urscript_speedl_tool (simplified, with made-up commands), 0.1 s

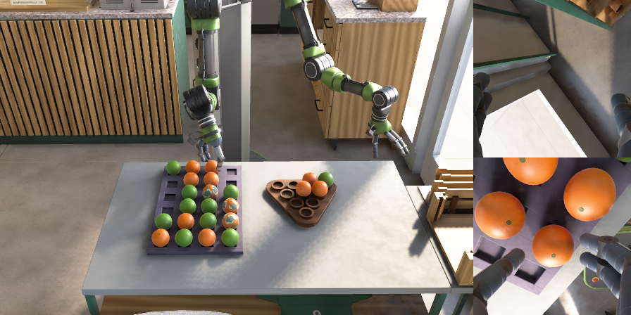R -95 962 1301, 0 100 0, -61 0 79, 60, tips 0 -39 145, 12 38 147, -12 38 147. L 599 1077 1506, 35 82 -44, -51 57 65, 126, tips 0 75 145, 12 -74 147, -12 -74 147. Camera 1781, -1 59 81, 100 1 0

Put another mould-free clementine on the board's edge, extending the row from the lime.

right: speedl(in_tool([-0.002, 0.005, 0.027, 0.00, 0.00, 0.00]), a=5)
right: rq_move(134)
right: set_thumb([0.000, 0.000, 0.000])
right: set_index([0.000, 0.000, 0.000])
right: set_middle([0.000, 0.000, 0.000])
left: speedl(in_tool([0.000, 0.000, 0.000, 0.00, 0.00, 0.00]), a=5)
left: rq_move(0)
left: set_thumb([0.000, 0.000, 0.000])
left: set_index([0.000, 0.000, 0.000])
left: set_middle([0.000, 0.000, 0.000])
